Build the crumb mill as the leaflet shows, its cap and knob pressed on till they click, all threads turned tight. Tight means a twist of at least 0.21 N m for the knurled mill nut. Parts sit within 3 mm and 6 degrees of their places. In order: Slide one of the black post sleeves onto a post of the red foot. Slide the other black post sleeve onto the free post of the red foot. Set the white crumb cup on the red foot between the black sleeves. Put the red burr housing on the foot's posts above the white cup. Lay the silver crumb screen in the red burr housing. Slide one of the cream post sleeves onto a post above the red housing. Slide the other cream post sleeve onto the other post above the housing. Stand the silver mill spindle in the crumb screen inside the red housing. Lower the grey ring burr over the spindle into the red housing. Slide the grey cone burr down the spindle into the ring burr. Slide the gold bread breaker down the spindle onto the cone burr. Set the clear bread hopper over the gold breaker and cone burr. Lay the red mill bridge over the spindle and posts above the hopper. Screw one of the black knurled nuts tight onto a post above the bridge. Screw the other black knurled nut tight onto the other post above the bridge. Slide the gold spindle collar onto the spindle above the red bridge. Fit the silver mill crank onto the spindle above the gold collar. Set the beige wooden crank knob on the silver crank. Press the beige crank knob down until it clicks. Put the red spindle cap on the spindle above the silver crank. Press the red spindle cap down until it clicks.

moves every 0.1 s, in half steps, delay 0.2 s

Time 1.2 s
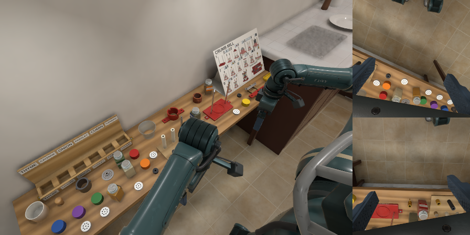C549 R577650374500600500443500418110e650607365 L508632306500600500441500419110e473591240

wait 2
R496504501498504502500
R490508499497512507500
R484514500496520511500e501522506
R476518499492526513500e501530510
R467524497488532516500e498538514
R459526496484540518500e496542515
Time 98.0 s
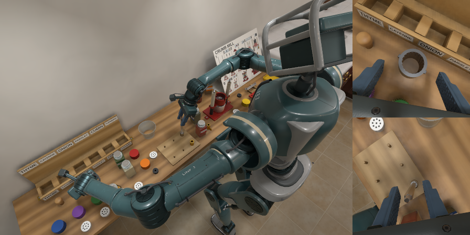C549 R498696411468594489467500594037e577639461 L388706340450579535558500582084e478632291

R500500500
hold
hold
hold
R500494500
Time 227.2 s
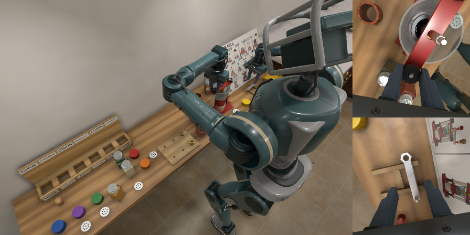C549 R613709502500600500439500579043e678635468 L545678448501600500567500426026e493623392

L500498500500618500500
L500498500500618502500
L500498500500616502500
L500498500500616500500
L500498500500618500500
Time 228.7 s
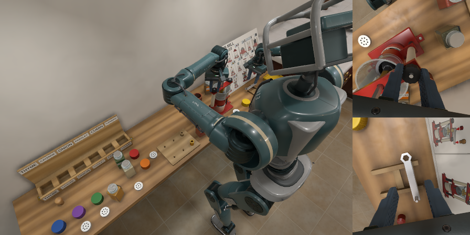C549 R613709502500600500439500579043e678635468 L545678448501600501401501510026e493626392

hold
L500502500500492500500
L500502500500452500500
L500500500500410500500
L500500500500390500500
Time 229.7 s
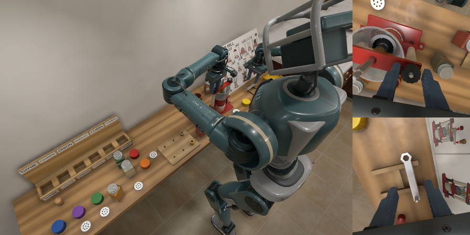C549 R613709502500600500439500579043e678635468 L545678448500600500441501419035e493624392

L500500500500382500500
L500500500502384500500
L500500500502384500500
L500500500500384500500
L500500500500384500500e502486500
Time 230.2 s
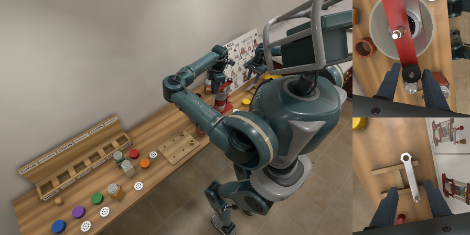C549 R613709502500600500439500579043e678635468 L545678448500600501550501413035e493623392

L500500500500384500500
L500498500502382500500
L500500500500382500500
L500500500500384500500
L500500500500384500500
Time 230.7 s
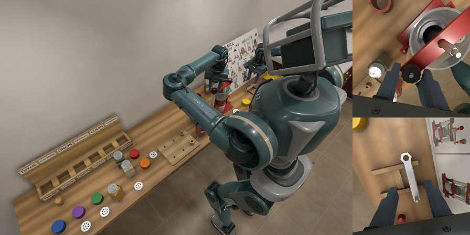C549 R613709502500600500439500579043e678635468 L545678448500600500600500500035e494620392

L500500500502384500500
L500500500502384500500
L500500500500384500500
L500500500500390498500
L500500500500430500500
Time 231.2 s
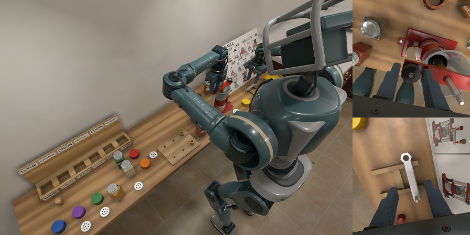C549 R613709502500600500439500579043e678635468 L545678448500600501550499586035e494618392

L500500500500472500500
hold
L500500500500500500481
hold
hold
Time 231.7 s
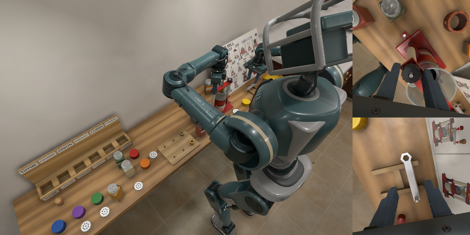C549 R613709502500600500439500579043e678635468 L545678448500600500521500598034e494618392

hold
L500500500500508500500
L500500500500546500500
L500500500500588500500
L500500500500612500500
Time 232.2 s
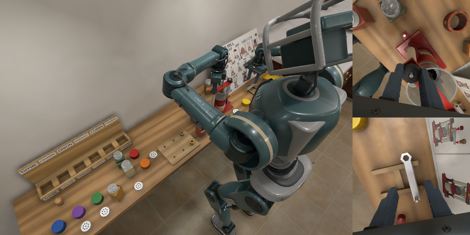C549 R613709502500600500439500579043e678635468 L545678448500600500533500594025e494618392

L500500500500616500500
L500500500500616500500
L500500500500618500500
L500500500500618500500
L500498500500616500500
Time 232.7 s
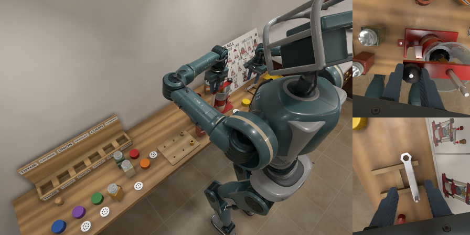C549 R613709502500600500439500579043e678635468 L545678448501600501598499521025e493621392

L500498500500616500500
L500498500500616502500
L500498500500616502500
L500498500500618502500
L500498500500618502500
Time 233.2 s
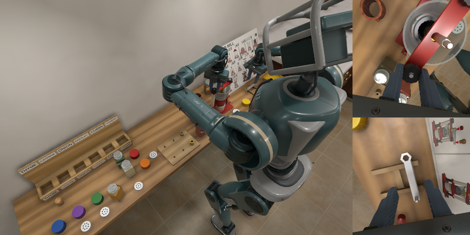C549 R613709502500600500439500579043e678635468 L545678448501600500567500426025e493623392

L500498500500618502500
L500498500500616500500
L500498500500616500500
L500498500500616500500
L500498500500618500500
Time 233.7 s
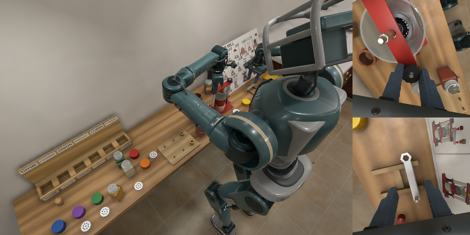C549 R613709502500600500439500579043e678635468 L545678448501600500480500402025e493624392

L500498500500618500500
L500498500500616500500
L500498500500616500500
L500498500500608500500
L500498500500570500500
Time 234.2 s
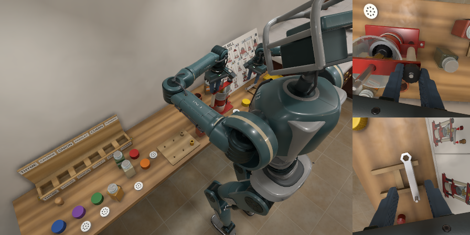C549 R613709502500600500439500579043e678635468 L545678448501600500402501478025e493625392

L500498500500528500500
hold
hold
L500498500500500500510
hold
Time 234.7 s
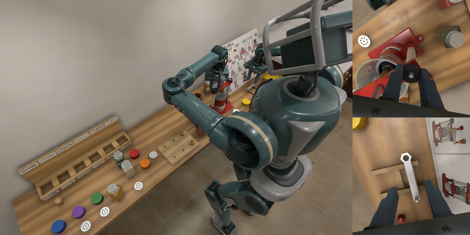C549 R613709502500600500439500579043e678635468 L545678448501600500400501510025e493626392

hold
hold
L500500500500492500500
L500500500500454500500
L500500500500412500500
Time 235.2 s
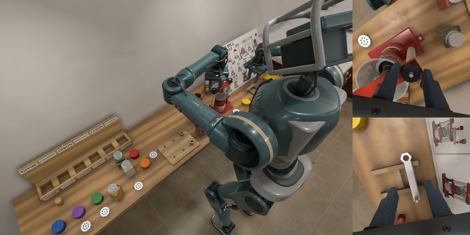C549 R613709502500600500439500579043e678635468 L545678448501600500400501509035e493625392

L500502500500388500500
L500500500500384500500
L500500500500384500500
L500500500500384500500
L500500500500382500500e502488502
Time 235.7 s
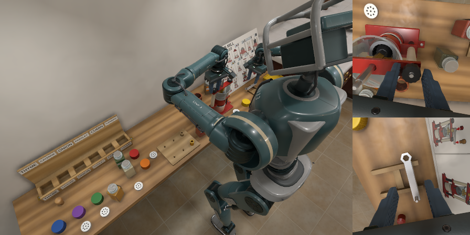C549 R613709502500600500439500579043e678635468 L545678448501600500433501426035e493625392

L500498500500382500500
L500498500502384500500
L500502500500384500500
L500500500500384500500
L500500500500384500500
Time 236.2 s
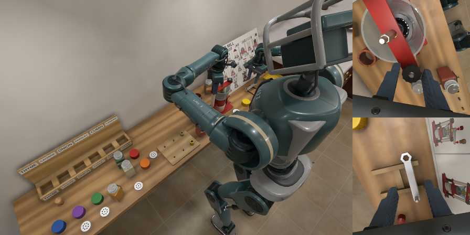C549 R613709502500600500439500579043e678635468 L545678448501600500531500405035e493623392

L500500500500384500500
L500500500500382500500
L500500500500382500500
L500500500500384500500
L500500500500384500500
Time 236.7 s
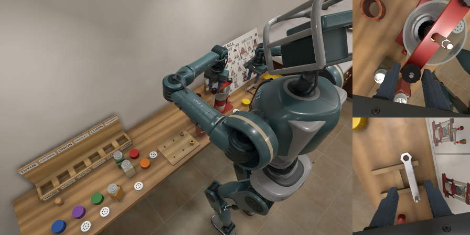C549 R613709502500600500439500579043e678635468 L545678448501600500595500470035e493622392

L500500500500384500500
L500500500500384500500
L500500500500392500500e504484501
L500500500500430500500
L500498500500472500500
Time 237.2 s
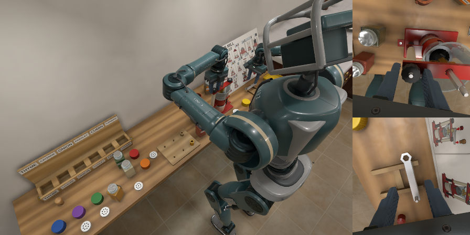C549 R613709502500600500439500579043e678635468 L545678448501600500569499573035e494619392

hold
L500500500500500500481
hold
hold
hold
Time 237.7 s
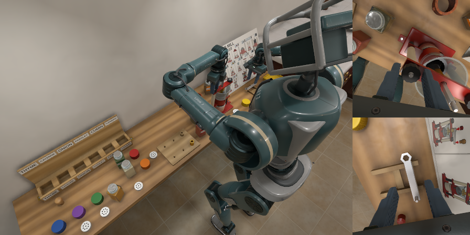C549 R613709502500600500439500579043e678635468 L545678448501600500559500581028e494619392

L500500500500508500500
L500500500500546500500
L500500500500588500500
L500500500500612500500
L500500500500616500500
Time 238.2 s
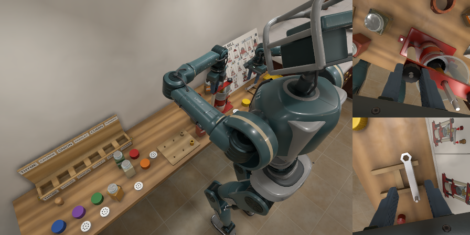C549 R613709502500600500439500579043e678635468 L545678448501600500581499559027e494619392

L500500500500616500500
L500500500500616500500
L500500500500618500500
L500500500500618500500
L500500500500616500500
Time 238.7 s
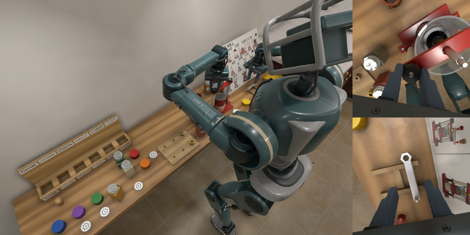C549 R613709502500600500439500579043e678635468 L545678448501600500595500469027e493622392

L500500500500616500500
L500500500500616500500
L500500500500618500500
L500500500500618500500
L500500500500616500500
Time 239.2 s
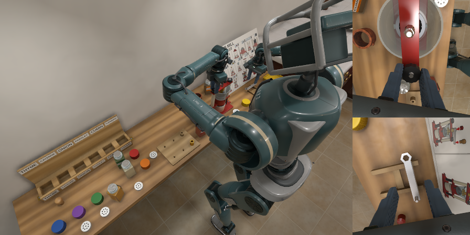C549 R613709502500600500439500579043e678635468 L545678448501600500511500401027e493623392

L500500500500616500500
L500500500500616500500
L500500500500618500500
L500500500500618500500
L500500500500616500500
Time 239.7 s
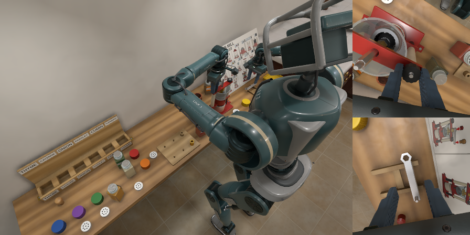C549 R613709502500600500439500579043e678635468 L545678448501600500426501432027e493625392

L500500500500608500500
L500500500500570500500
L500500500500528500500
hold
hold
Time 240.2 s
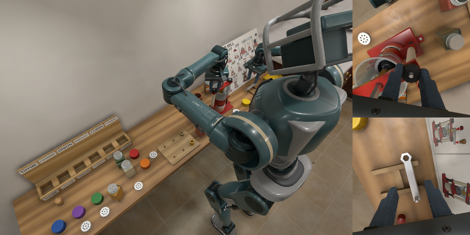C549 R613709502500600500439500579043e678635468 L545678448501600500400501510027e493625392

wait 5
L500502500500500500510
L500502500500500500508
hold
hold
L500500500500476500500
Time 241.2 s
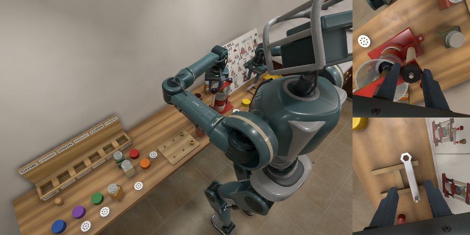C549 R613709502500600500439500579043e678635468 L545678448501600500400501510035e493625392

L500500500500432500500
L500498500500398500500
L500498500500384500500
L500500500500382500500
L500500502500384500500
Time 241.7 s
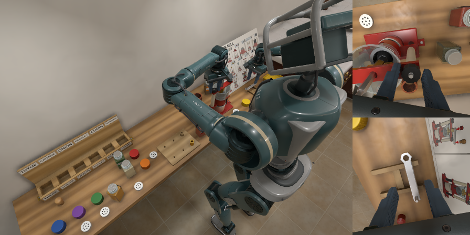C549 R613709502500600500439500579043e678635468 L545678448501600500420501441035e493625392

L500500502500384500500
L500500500500384500500
L500500500500384500500
L500500500500382500500
L500500500500382500500e500486498
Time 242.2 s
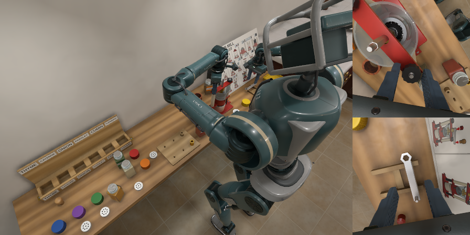C549 R613709502500600500439500579043e678635468 L545678448501600500510500401035e493624392

L500500500500384500500
L500500500500384500500
L500498500502384500500
L500500500500384500500
L500500500500384500500
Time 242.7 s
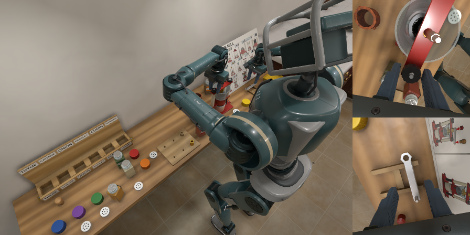C549 R613709502500600500439500579043e678636468 L545678449501600500587500450035e493622392

L500500500500382500500
L500500500500382500500
L500500500500384500500
L500500500500384500500
L500500500500384500500
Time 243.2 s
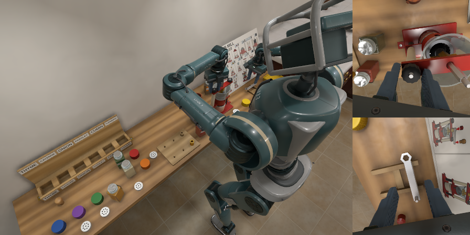C549 R613709502500600500439500579043e678636468 L545678448501600500587499550035e494620392

L500500500500384500500
L500500500500408500500
L500500500500452500500
hold
hold
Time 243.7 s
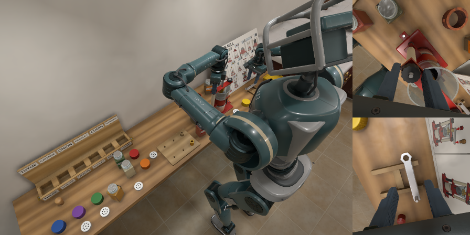C549 R613709502500600500439500579043e678636468 L545678448500600500521499598035e494618392

L500500500500500500481
hold
hold
hold
L500500500500526500500
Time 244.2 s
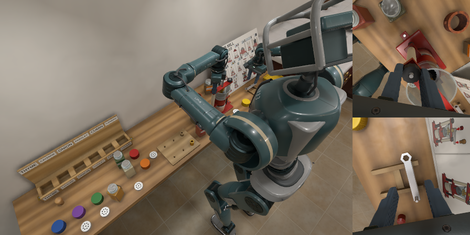C549 R613709502500600500439500579043e678636468 L545678448500600500521500598026e494618392

L500500500500570500500
L500500500500604500500
L500500500500614500500
L500500500500616500500
L500500500500616500500
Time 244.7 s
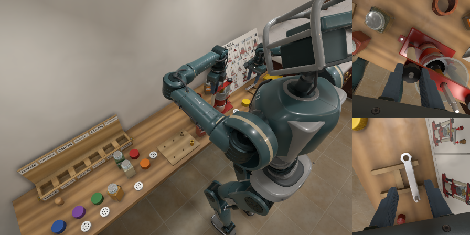C549 R613709502500600500439500579043e678636468 L545678448501600500574499567026e493620392

L500500500500618500500
L500500500500618500500
L500500500500616500500
L500500500500616502500
L500500500500616502500
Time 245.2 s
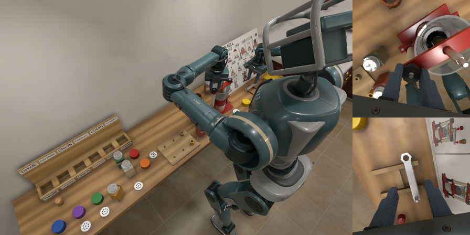C549 R613709502500600500439500579043e678636468 L545678448501600500592499460026e493622392

L500500500500618500500
L500500500500618500500
L500498500500616500500
L500498500500616500500
L500500500500616500500
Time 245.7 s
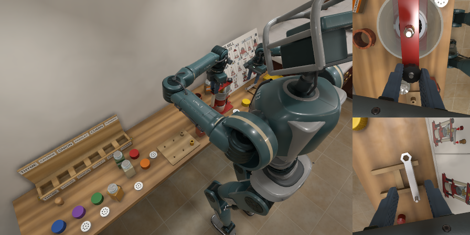C549 R613709502500600500439500579043e678636468 L545678448501600501521500402025e493624392

L500500500500618500500
L500500500500618502500
L500500500500620502500
L502500500500622500500
L500500500498596500500
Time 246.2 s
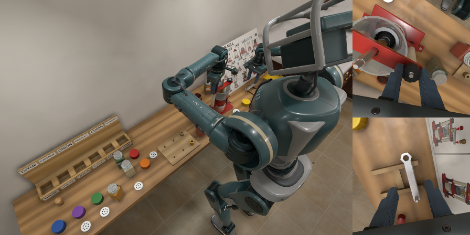C549 R613709502500600500439500579043e678635468 L545678448500600501427501431028e493625392

L500500500500550500500
hold
L500500500500502500500
hold
hold
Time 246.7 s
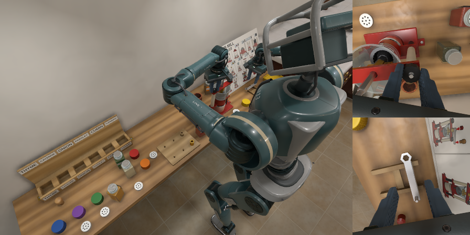C549 R613709502500600500439500579043e678636468 L545678448500600501405501469025e493625392

L500500500500530500500
L500500500500556500500
L500500500500548500500
hold
hold
hold
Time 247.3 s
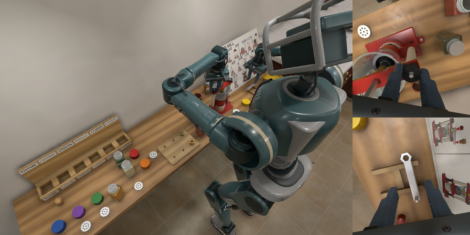C549 R613709502500600500439500579043e678636468 L545678449501600501400501494026e493626392

L500500500500504500510
hold
hold
hold
L500484500
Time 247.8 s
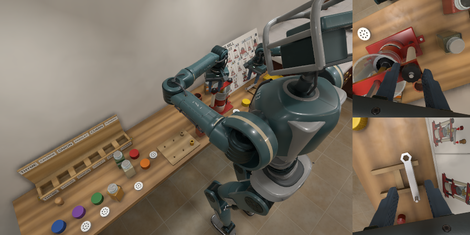C549 R613709502500600500439500579043e678636468 L545678449501600501400501496036e493626392

L500458498
L490442485498494500512
L474448459496486501500
L456462434494478499500
L443474415492470497500
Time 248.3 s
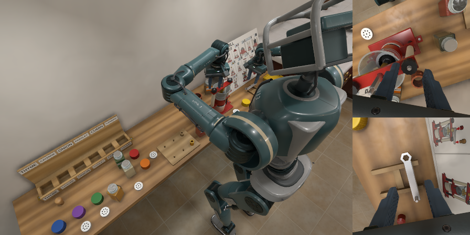C549 R613709502500600500439500579043e678636468 L541668443500600499401500490048e491621390

L438484408490466497500
L438492406490464497500e441494416
L440508410490464497500
L445530417490464497500
L453556428489464496500
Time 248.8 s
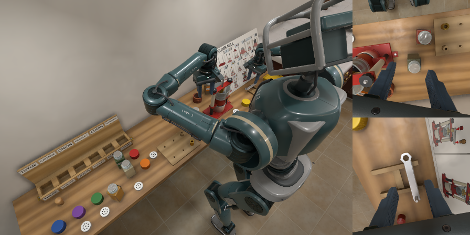C549 R613709502500600500439500579043e678635468 L525666420504600492408501460048e475620370

L461578439489464494500
L468594448489464494500
L473600455491466493500
L474602461493466493500
L474602461493466495500e492542445
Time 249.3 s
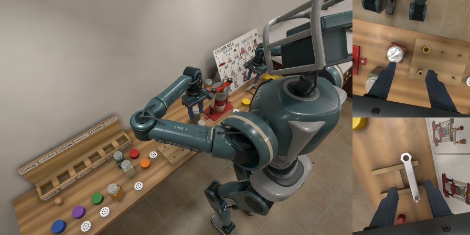C549 R613709502500600500439500579043e678635468 L517685407513598486424501435048e468631351

L478594463493470495500e495534450
L484576470495476497500
L487550482497484496500
L493522493
hold
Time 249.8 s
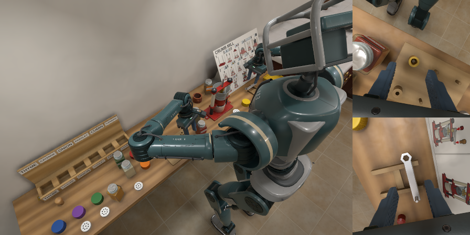C549 R613709502500600500439500579043e678635468 L512707399521597485442500419048e467640340

hold
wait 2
L503520495
L507542491498500502500
L509556491
L507554493
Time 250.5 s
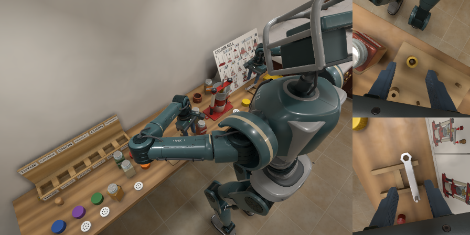C549 R613709502500600500439500579043e678635468 L512712398521597485442500418048e467642340

L505542495
L504528497
hold
L500504500
hold
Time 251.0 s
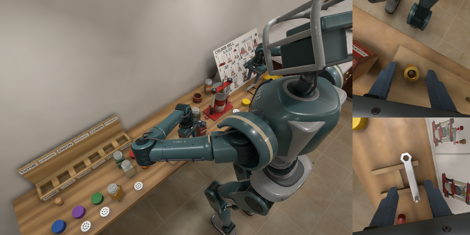C549 R613709502500600500439500579043e678635468 L514721397520597485442499418048e468647341

L500500500500500500467
hold
hold
hold
hold
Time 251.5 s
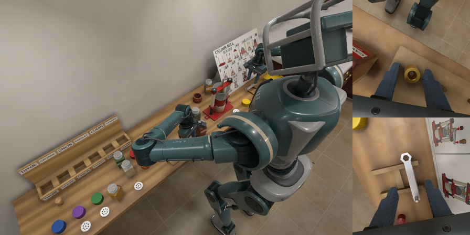C549 R613709502500600500439500579043e678635468 L514721397520597485442499418029e468647341

hold
L500486500
L500460500500500500494
L500436502
L503424508500498500500
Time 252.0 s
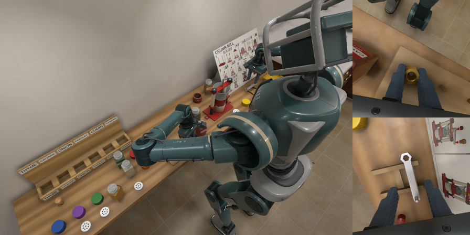C549 R613709502500600500439500579043e678635468 L514718397520597485442499418020e468645340

L510414515500494498500
L515402522500492498500e497458519
L521398533500492500500e499454535
L529404546500492500500e503460550
L539418561500492500500e510464569
